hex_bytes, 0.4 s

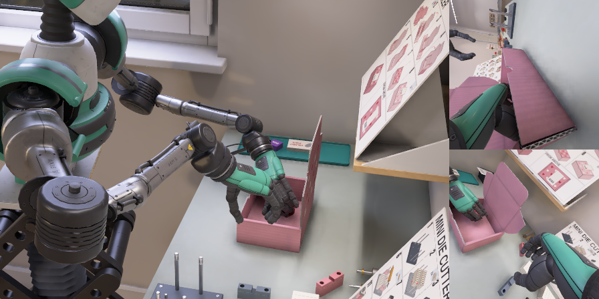R 70 730 1060, 9 100 2, 97 -9 24, 40, tips 14 19 124, 21 74 125, 4 75 125, -13 75 122, -27 77 109. L 170 883 1324, 65 74 -14, 20 0 98, 35, tips 16 -21 124, 21 -74 125, 4 -68 124, -12 -66 121, -28 -90 109. Base. Camera 1704, 1 48 88, 100 -2 0

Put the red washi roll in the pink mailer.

80080080080080080094E8008008008008008008008008008008008008008008007FF7FB8038008008009C57EF8828128047728168007EF8008017EE7FA8057F07F8800800800
